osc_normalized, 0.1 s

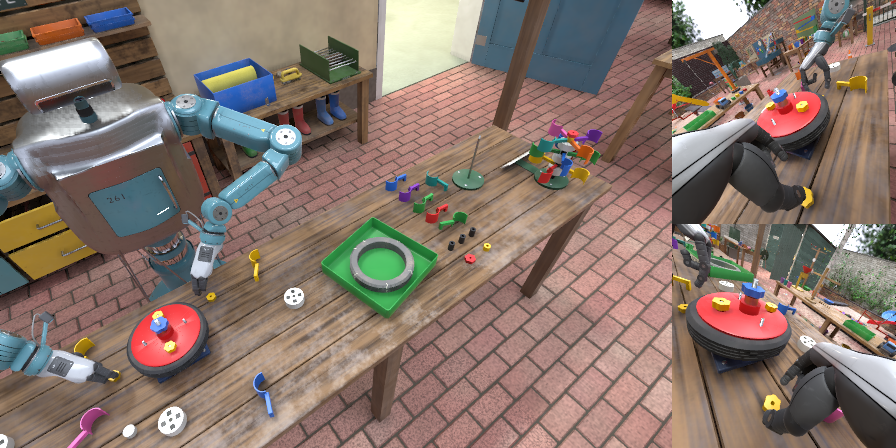R 502 -244 50, -16 26 -95, 85 52 0, 26, tips 15 19 124, 15 75 125, 6 44 74. L 430 50 90, -14 -23 -96, -81 58 -2, 26, tips 15 -18 124, 15 -75 125, 6 -44 74. Base. Camera 1160 55 946, -59 37 -72, 57 82 -4

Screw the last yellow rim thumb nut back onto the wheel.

[0.000, 0.000, 0.000, 0.000, 0.000, 0.000, 0.46, 0.000, 0.000, 0.000, 0.000, 0.000, 0.000, 0.000, 0.000, 0.000, -0.001, 0.015, -0.064, -0.009, 0.017, 0.029, 0.46, 0.000, 0.000, 0.000, 0.000, 0.000, 0.000, 0.000, 0.000, 0.000, 0.000, 0.000, 0.000]
